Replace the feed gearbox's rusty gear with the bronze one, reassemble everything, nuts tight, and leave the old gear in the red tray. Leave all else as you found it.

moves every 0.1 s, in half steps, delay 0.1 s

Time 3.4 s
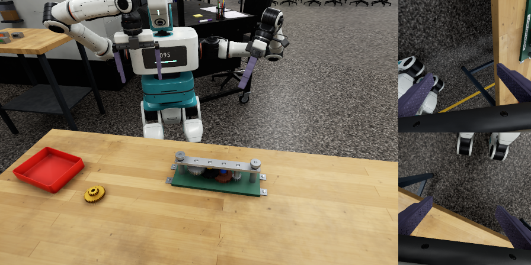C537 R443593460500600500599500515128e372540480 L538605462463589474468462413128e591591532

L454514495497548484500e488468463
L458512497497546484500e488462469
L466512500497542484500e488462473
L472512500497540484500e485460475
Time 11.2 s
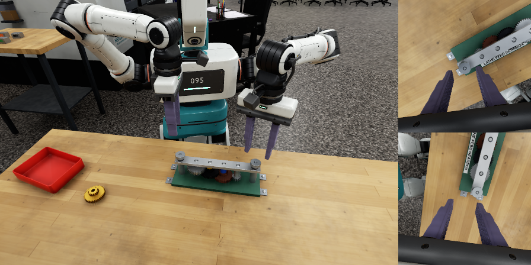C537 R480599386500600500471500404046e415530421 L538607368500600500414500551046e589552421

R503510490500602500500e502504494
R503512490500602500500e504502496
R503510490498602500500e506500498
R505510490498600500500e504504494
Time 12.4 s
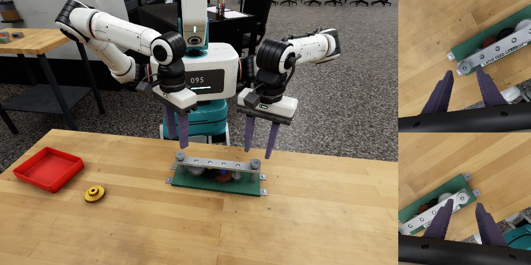C537 R482605379500600500443500582046e418531418 L538607368500600500414500551046e589552421

R502506494500558500500e502506494
R500502498500520500500
hold
hold
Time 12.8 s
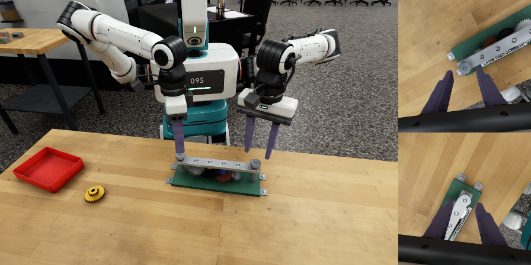C537 R483607378500600500485500599046e420532417 L538607368500600500414500551046e589552421

R498520502 L500520500
R498538502 L500538500500502500500
R500546500 L502546500
R500542500 L502544500e512512499
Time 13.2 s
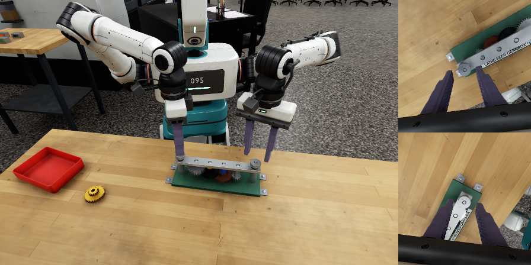C537 R483612378500600500485500599046e419533416 L538612368500600500414500552046e591555420

R500536502 L500534500
R500524500 L498524502
R500512500 L500514502
R500504500
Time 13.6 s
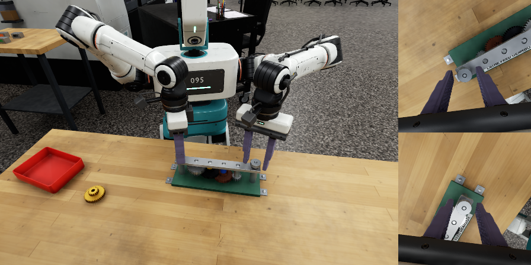C537 R483619378500600500485500599046e419534414 L538619368500600500414500552046e592557420

hold
R500500500500500500460 L500500500500500500460
R500500500500500500460 L500500500500500500460
R500498500500500500460 L500500500500500500460
hold
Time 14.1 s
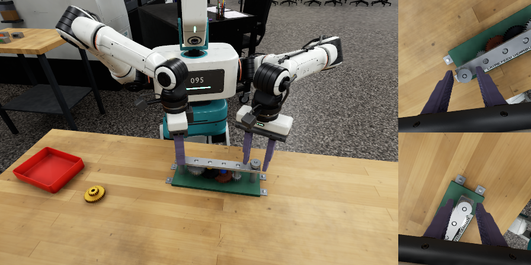C537 R483619378500600500485500599045e419534414 L538619368500600500414500551036e592557420

R500500500500500500465 L500500500500500500471
hold
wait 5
R500500500500450500500 L500498498500450500500
R500500500500400500500 L500498498500400500500e493480510
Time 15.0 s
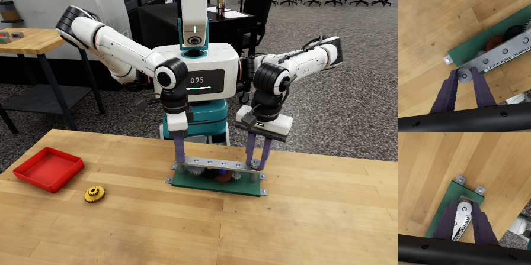C537 R483619378500600500480500598029e419534414 L538619368500600500412500547028e592557420

R500500500500382500500 L500498498500384500500
R500500502500382500500 L500498498498382500500e491476511
R500500502502384500500 L500498498498382500500
R500500502502384500500 L500498498498382500500e489474511
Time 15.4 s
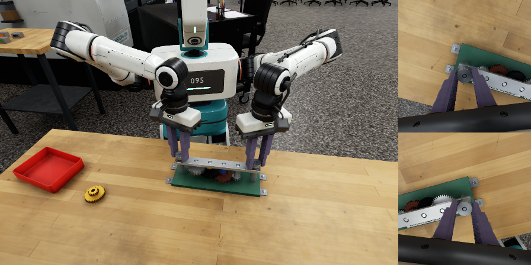C537 R483619378500600500407500536029e414543407 L538619368500600500412500452028e590552422

R500500502502382500500 L500498498500382500500
R500500502500382500500e491526481 L500498498500382500500e485472513
R500500502500382500500 L502498498500382500500
R498500502500382500500 L502498500500382498500
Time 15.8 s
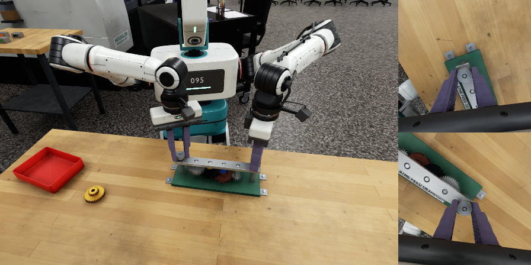C537 R483619378500600500414500449029e412550403 L538619368499600500483500401028e587546425

R498500502502384500500 L502498500500382498500
R498500502500384502500e497524488 L502498500500382498500e494494504
R498500502500382500500 L502498500500382498500
R498500502500382500500 L502498500500384500500e498498500
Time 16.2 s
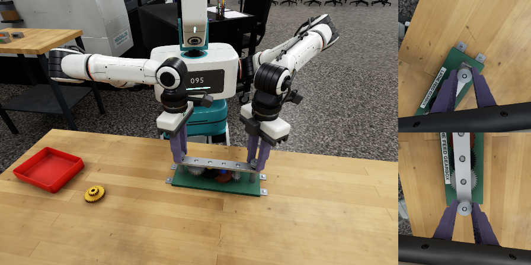C537 R483619378500600500485500401029e411556399 L538619368500600500567500425028e585544426

R498500500500382502500 L502498500500384500500e502502498
R498500500500384502500 L502498500500382500500e500502498
R498500500500384500500 L500498500500382500500e500502498
R498500500500382500500 L500498500500382500500
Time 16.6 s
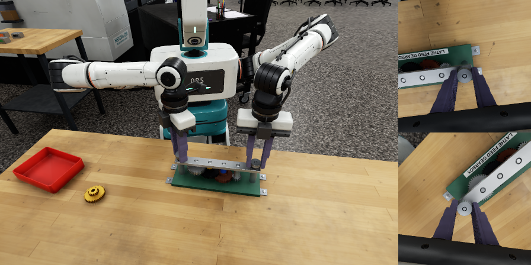C537 R483619378500600500559500420029e411560397 L538619368500600500600500494028e586544425

R498500500500382500500e503518490 L500498500500382500500e500498500
R498500500500384500500 L500498500500382500500e504506498
R498500500500382500500 L500498500500382500500
R500500500500382500500 L500498500500382500500e500500500
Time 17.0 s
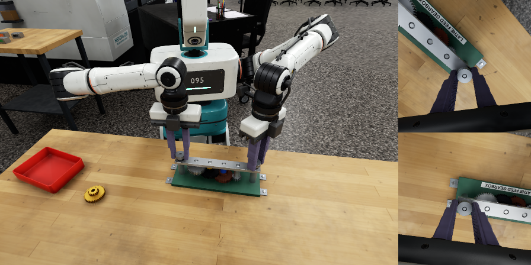C537 R483619378500600500600500508029e411566395 L538619368500600500558500581028e585544426

R500500500500382500500 L500498500500382500500
R500500500500390500512e502514494 L500498500500392500512e500500498
R500500500500432500500 L500498500500432500500
hold
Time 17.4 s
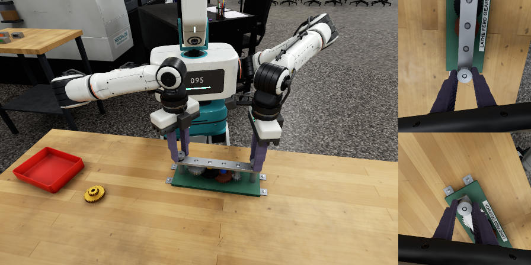C537 R483619378500600500569500573035e411569393 L538619368500600500488500599028e586544425

hold
L500500500500500500500
hold
R500500500500508500500 L500500500500508500500
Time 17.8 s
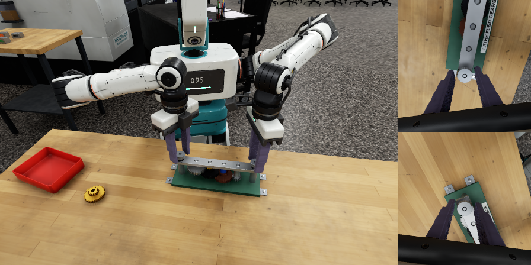C537 R483619378500600500568500573041e411569393 L538619368500600500487500599040e586544426

R500500500500550500500 L500500500500550500500
R500500500500594500500 L500500500500594500500
R500500500500612500500 L500502500500614500500e515526489
R500500500500616500500e497476510 L500500500500618500500
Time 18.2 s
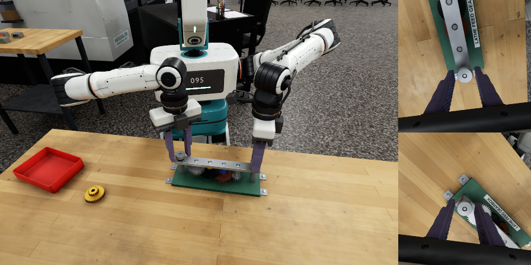C537 R483619378500600500597500523041e411567394 L538619368500600500545500590040e588548424

R500500500500618500500 L500500500500618500500
R500498500500618500500 L500500500500616500500e509524489
R500500500500618500500 L500500500500616498500
R500500500500618500500e499474512 L500500500500618498500e507520490
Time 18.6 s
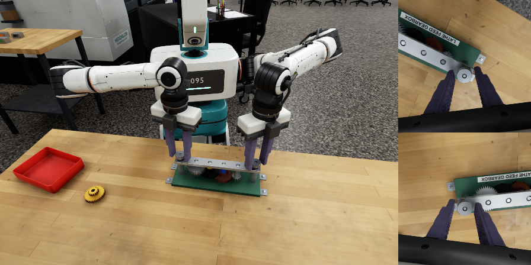C537 R483619378500600500585500448041e411563396 L538619368500600500595500532040e590552422

R500500500500616500500 L500502500500618500500
R500500500500616500500 L500500500500618500500e508520493
R500500500500618500500 L500500500500618500500
R500498500500618500500e501472514 L500500500500616500500e502516492
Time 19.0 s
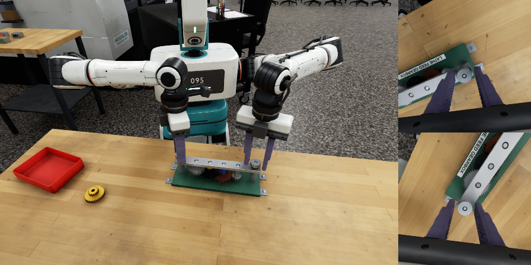C537 R483619378500600500501500400041e411557399 L538619368500600500577500436040e593559419

R500500500500618500500 L500500500500616500500
R500500500500618500500 L500500500500618498500
R500500500498616500500e503472516 L500502500500618498500e500516492
R500500500498616500500 L500500500500616500500
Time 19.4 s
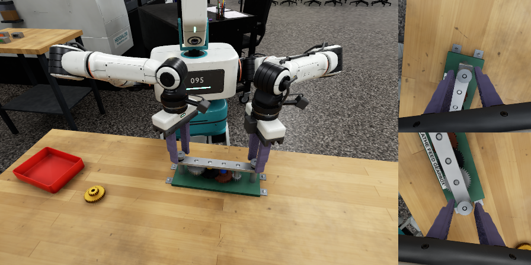C537 R483619378500600500430500429041e411553401 L538619368500600500510500400040e593562418

R500500500500618500500 L500498500500616500500e502514496
R500500500500618500500e511468521 L500500500500618500500
R500500500500616500500 L500500500500618500500
R500498500500616500500 L500500500500618500500
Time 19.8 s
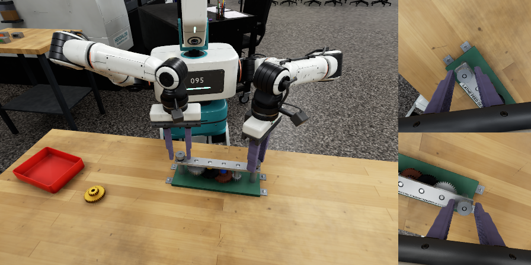C537 R483619378500600500402500521041e414544406 L538619368500600500421500439040e593566416

R500500500500618500500e515468525 L500502500500618500500e500512496
R500500500500618500500 L500500500500616500500
R500498500500616500500 L500498500500616500500
R500500500500608500460 L500500500500610500460e500510496
